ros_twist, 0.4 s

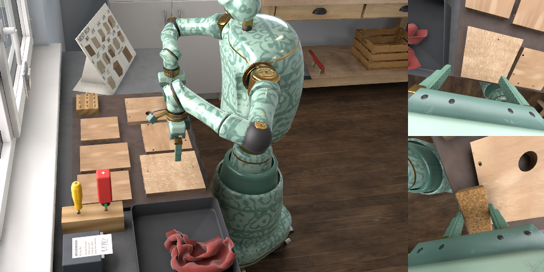R 339 -168 62, -6 0 -100, 100 1 -6, 54. L 403 340 191, 0 0 -100, 0 -100 0, 110. Base. Camera 610 1639 1215, -18 -78 -59, -98 19 6

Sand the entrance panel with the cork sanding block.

right_twist: {linear: {x: 0.112, y: 0.000, z: -0.008}, angular: {x: 0.00, y: -0.29, z: 0.00}}
right_gripper: {position: 0.044}
left_twist: {linear: {x: 0.000, y: 0.000, z: 0.000}, angular: {x: 0.00, y: 0.00, z: 0.00}}
left_gripper: {position: 0.110}
cmd_vel: {linear: {x: 0.000, y: 0.000}, angular: {z: 0.000}}
